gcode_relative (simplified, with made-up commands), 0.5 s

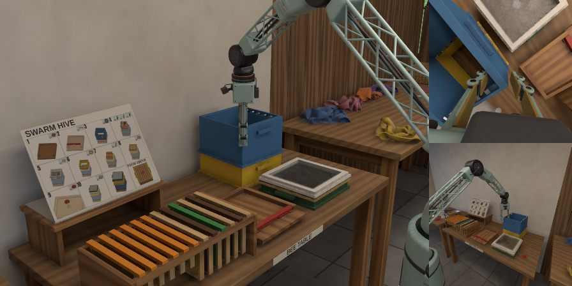R 919 -193 224, 4 -5 -100, -66 75 -7, 64. Base. Camera -290 1264 874, 64 -69 -34, -73 -68 -1

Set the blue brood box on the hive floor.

G91 G1 X0.1 Y0.5 Z-70.9
